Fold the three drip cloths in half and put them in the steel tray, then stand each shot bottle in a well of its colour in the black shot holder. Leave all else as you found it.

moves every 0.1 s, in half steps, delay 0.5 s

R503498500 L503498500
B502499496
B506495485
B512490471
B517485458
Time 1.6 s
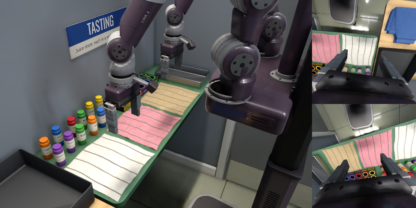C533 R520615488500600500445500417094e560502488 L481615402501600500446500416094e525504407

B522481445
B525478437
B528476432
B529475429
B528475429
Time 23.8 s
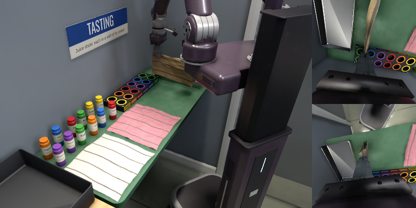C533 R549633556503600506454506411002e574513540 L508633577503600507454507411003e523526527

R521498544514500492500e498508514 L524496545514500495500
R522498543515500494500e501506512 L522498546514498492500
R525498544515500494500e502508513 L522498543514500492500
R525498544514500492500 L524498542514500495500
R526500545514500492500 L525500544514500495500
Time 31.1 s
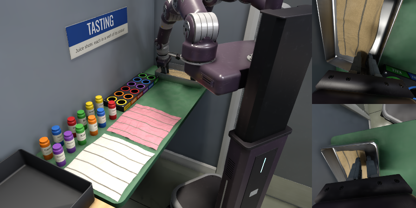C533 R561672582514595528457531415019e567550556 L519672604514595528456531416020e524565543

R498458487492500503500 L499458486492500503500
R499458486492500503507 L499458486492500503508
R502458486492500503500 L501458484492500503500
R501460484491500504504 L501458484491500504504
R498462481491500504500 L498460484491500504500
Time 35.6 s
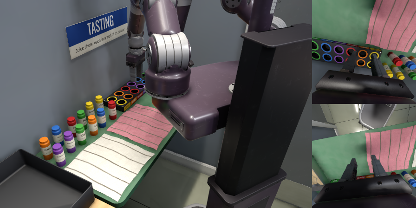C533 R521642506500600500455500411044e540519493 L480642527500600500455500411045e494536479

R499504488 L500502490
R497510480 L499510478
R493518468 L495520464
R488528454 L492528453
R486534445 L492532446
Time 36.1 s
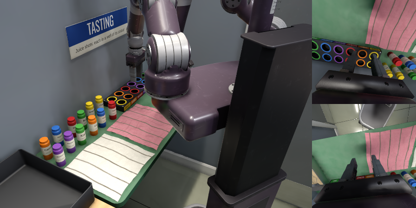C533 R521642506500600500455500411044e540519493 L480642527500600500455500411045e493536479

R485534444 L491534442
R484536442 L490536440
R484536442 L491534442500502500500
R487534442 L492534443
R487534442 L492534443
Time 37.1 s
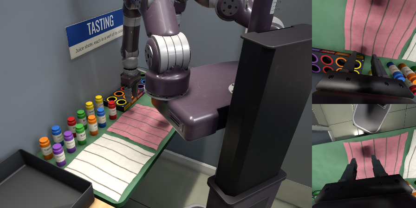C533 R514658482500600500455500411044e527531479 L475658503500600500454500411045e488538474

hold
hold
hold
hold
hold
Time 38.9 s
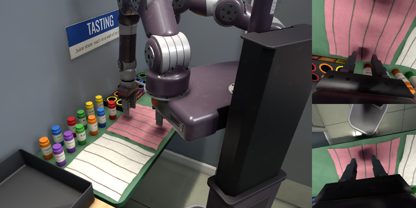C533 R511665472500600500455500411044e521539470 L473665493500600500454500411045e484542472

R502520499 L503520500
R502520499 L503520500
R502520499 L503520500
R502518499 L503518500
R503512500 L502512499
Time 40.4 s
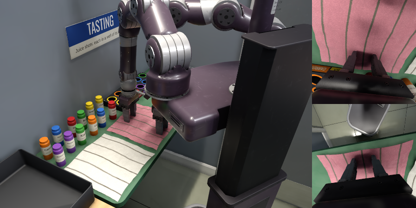C533 R511677472500600500454500411044e519551470 L473677494500600500454500411045e483554475

hold
R503504500500500500492 L502504499500500500492
hold
R503506500500500500493 L502504499501500502492
hold
hold
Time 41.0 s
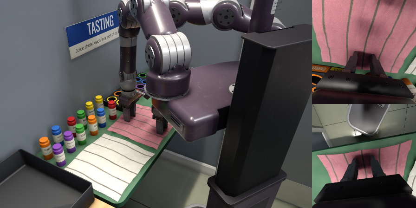C533 R511677472500600500454500411038e519551470 L473677494500600500455500411038e483554475

R503504500500500500492 L503504500500502500493
hold
L503504500500500500500
hold
R504504499500500500493 L502504499500500500493
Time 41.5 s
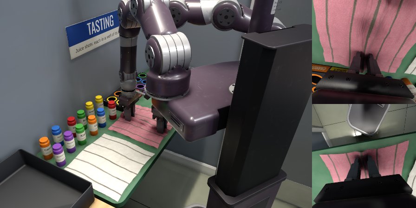C533 R511677472500600500454500411024e519551470 L473677494499600500455500411024e483554475

hold
hold
hold
R504504499500500500495 L502504499500500500495
R504504499500500500495 L502504499500500500495
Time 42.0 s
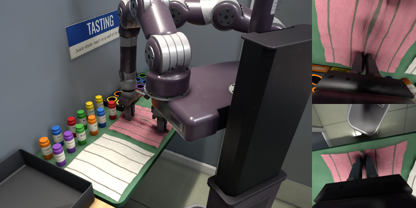C533 R511677472500600500454500411010e519551470 L473677494500600500454500411011e483554475

L502504499500500500495
hold
hold
hold
hold
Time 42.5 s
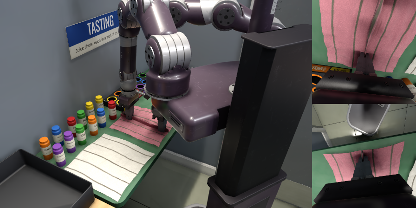C533 R511677472500600500454500411003e519551470 L473677494500600500454500411003e483554475

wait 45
R504500499 L502500499
R504496499 L502494499
R504484499 L503484500
R503472498 L504472499
R503464498 L503462498
R503458500 L502456499
R501452502 L502452499
R503450500 L502452499
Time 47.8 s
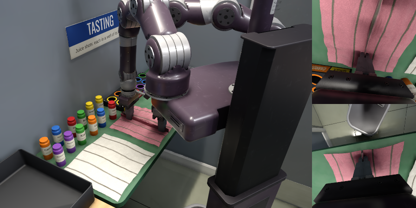C533 R511677472500600500454500411003e519551470 L473677494500600500454500411002e483553475

R502452499 L503452500
R502454499 L503454500
R503456500 L502454499
R503458500 L502456499
R503460500 L503458500
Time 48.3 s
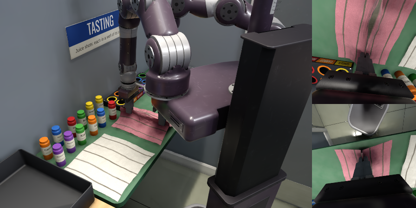C533 R511667472500600500454500411003e522541470 L473667494500600500454500411002e484544473

R504460502 L502460503
R505460506 L505462506
R507462512 L507462512
R508464521 L509464518
R512464529 L511464524
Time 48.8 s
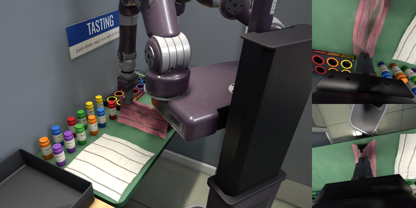C533 R511654472500600500454500411003e526529469 L473654494500600500454500411002e486533469

R515466534 L513466530
R516468538 L515468536
R516472538 L515470536
R516474538 L514474535
R514478532 L513480530
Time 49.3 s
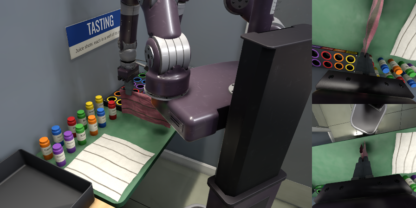C533 R513644475500600500454500411003e532520471 L474644496500600500454500411002e488525466

R512484526 L511484524
R508488517 L508488517
R504492509 L504492509
L502496503
hold
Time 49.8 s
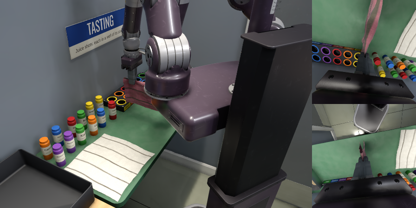C533 R516635486500600500454500411003e539513477 L478636506500600500454499411002e492522467

hold
hold
hold
hold
hold
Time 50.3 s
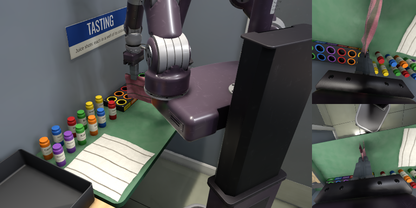C533 R518633490500600500454500411003e542511480 L479633510500600500454500411002e493522469

R503500498
hold
hold
hold
B501498500
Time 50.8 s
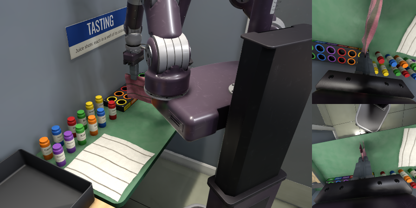C533 R518633490500600500454500411003e541511479 L479633510500600500454500411002e493522469

B505492500
B512483500
B520472500
B526463500
B531456501
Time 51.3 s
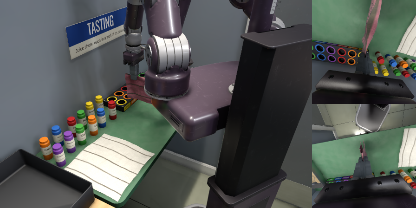C533 R518633490500600500454500411003e541511479 L479633510500600500454500411002e493522469

R504500505 B534452501
B536450500
B536450500
B534452500
B531456500
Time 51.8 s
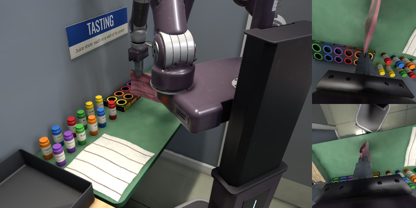C533 R524633502500600500454500411003e548511492 L485633522500600500454500411002e500522481

B527462500
B521470501
B515478500
B507489500
hold
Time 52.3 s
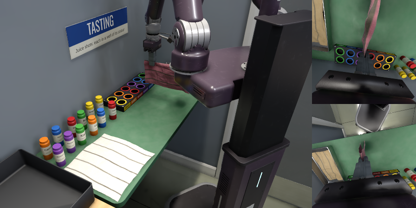C533 R539633532500600500454500411003e563512521 L500633552500600500455500411002e515522510

hold
hold
hold
hold
hold
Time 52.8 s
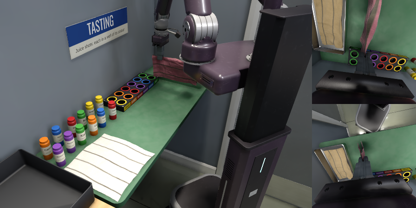C533 R548633548500600500455500411003e571511537 L509633569500600499455499411002e523522526

hold
hold
hold
hold
hold
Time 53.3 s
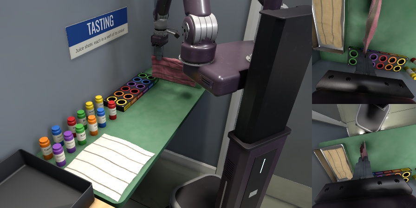C533 R547633547500600500455500411003e571512537 L508633568500600500455500411002e523522526

hold
hold
hold
hold
hold
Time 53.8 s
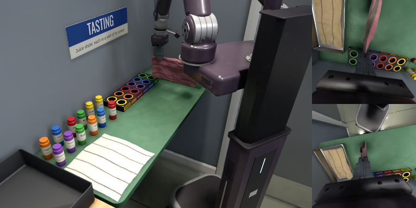C533 R548633547500600500455500411003e571511537 L509633568500600500455500411002e523522526

hold
hold
hold
hold
hold
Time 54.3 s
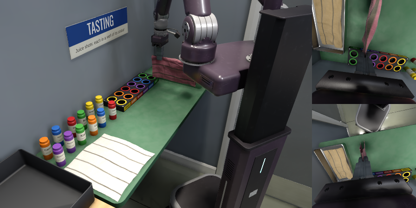C533 R548633547500600500455500411003e571511537 L509633568500600500455500411002e523522526

hold
R502498503 L502498503
R503498508502500499500 L503498508502500499500
R505498514504500499500 L505498514504500499500
R508498521508500497500 L508498521508500497500
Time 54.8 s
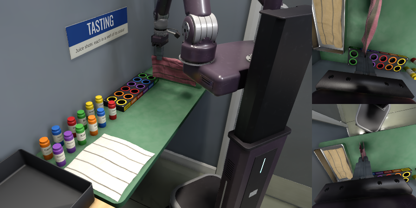C533 R548633548500600500455500411003e571512537 L509633568500600500455500411002e523522526

R510498530509500496500 L510496530509500496500
R510496537511500494500 L510496537511500494500
R514496545512500493500 L514498545512500493500
R515498549514500495500 L515498549514500495500
R519498551515500494500 L517496552515500494500
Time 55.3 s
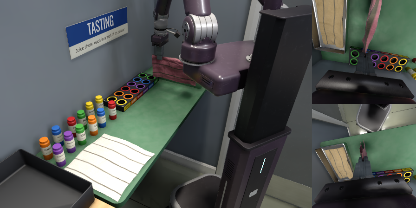C533 R548633549501600501455501411003e571512538 L509633570500600501455501411002e523522527

R519496551515500494500 L519496551517500492500
R519496551515500494500 L519496548515500494500
R522496549514500492500 L521496547515500494500
R525498549514500492500 L522496549514500492500
R523498548517500492500 L523498548514500492500
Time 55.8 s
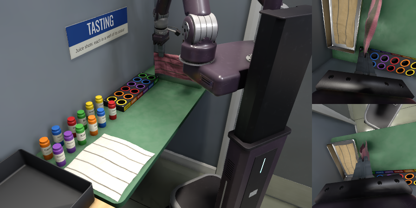C533 R551633561506599511455513412003e572513541 L512633581505599511455512412002e523525529

R526498548517500492500 L526500548515500494500
R527500550515500494500 L528500547517500492500
R528502547514500492500 L526502548517500492500
R529504548514502492500 L526506548515500494500
R526508548515500494500 L526508548515500494500
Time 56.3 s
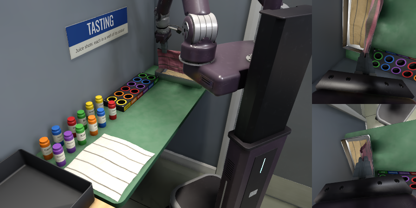C533 R556632575512596524456527414003e574514545 L517632595512596524456527414002e524529532

R526510545515500494500 L526508545514500492500
R526512541514500492500 L523512540514500492500
R523516538514500492500 L520516537515500494500
R520524533515500494500 L518524534514500495500
R516534528514500495500 L517532530512500493500
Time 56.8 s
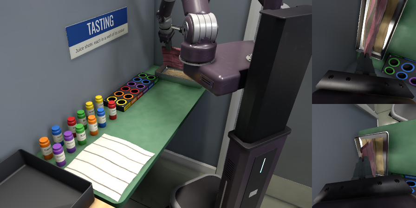C533 R563633589519591536458541419003e575518550 L524633609519591537458541419002e526536536

R514536522509500496500 L514536522509500496500
R512532516 L509532516
R508526511 L506526511
R506520505 L505520506
R504514502 L505512504
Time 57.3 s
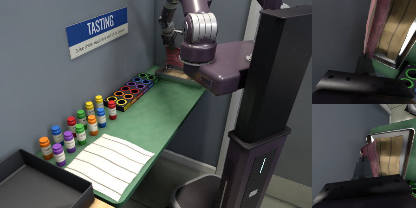C533 R569638600524584548461554425003e574526556 L530638620525585547461553425002e527546539

R503508500 L503506500
hold
hold
hold
hold
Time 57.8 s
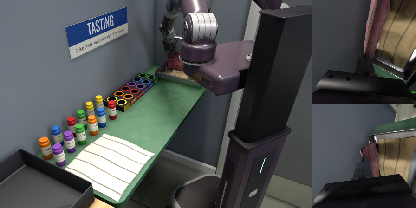C533 R572647605526582551462557427003e573534560 L533647625526582551462557427002e528556542

hold
hold
hold
hold
hold
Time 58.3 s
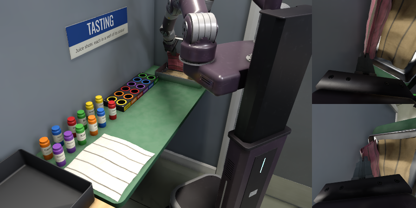C533 R572648606526582551462557427003e573536560 L533648626526582551462557427002e528558542

hold
R500500497 L499498496
R500500493 L498500494
R499502488498500501500 L497502490
R496504485 L496504485498498501500
R494510482496500501500 L494510482497498502500
R493514480496500501500 L490514480497500502500
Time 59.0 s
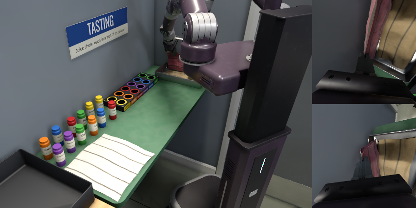C533 R572648606526582551462557427003e573536560 L533648626526582551462557427002e528558542

R491518482495500504500 L490518480497500502500
R493520480495500504500 L490520480494500502500
R493522478492500503500 L492522479492500503500
R492522479492500503500 L492520479494500505500
R492520479494500505500 L492520479494500505500
